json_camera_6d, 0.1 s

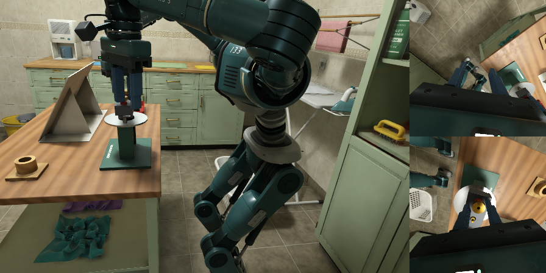R -268 -130 840, -5 91 40, -77 22 -60, 35. L -163 -78 537, -7 92 40, -73 -32 60, 52. Base. Camera 469, 6 -91 -40
{"right": {"position": [-0.268, -0.130, 0.840], "rotation": [0.633, 0.339, -0.696, -0.773, 0.221, -0.595], "gripper": 0.035}, "left": {"position": [-0.163, -0.078, 0.537], "rotation": [-0.676, 0.248, -0.694, -0.733, -0.318, 0.601], "gripper": 0.052}, "base": [0.000, 0.000, 0.000]}

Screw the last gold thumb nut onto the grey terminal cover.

{"right": {"position": [-0.269, -0.130, 0.840], "rotation": [0.934, 0.187, -0.303, -0.353, 0.365, -0.862], "gripper": 0.035}, "left": {"position": [-0.163, -0.078, 0.537], "rotation": [-0.676, 0.248, -0.694, -0.734, -0.317, 0.601], "gripper": 0.052}, "base": [0.000, 0.000, 0.000]}
